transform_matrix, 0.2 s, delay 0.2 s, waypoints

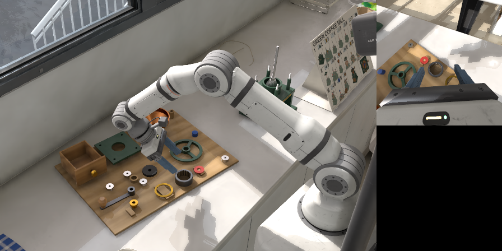R 545 110 117, -54 -41 -74, -59 81 -2, 77. Base. Camera -281 953 1233, 52 -57 -64, -73 -69 2
matrix: -0.603 -0.592 -0.535 0.545 -0.429 0.806 -0.407 0.110 0.672 -0.015 -0.740 0.117; gripper: 0.077
base: 0.000 0.000 0.000

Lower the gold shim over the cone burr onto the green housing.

matrix: -0.628 -0.541 -0.559 0.545 -0.392 0.841 -0.374 0.147 0.673 -0.015 -0.740 0.086
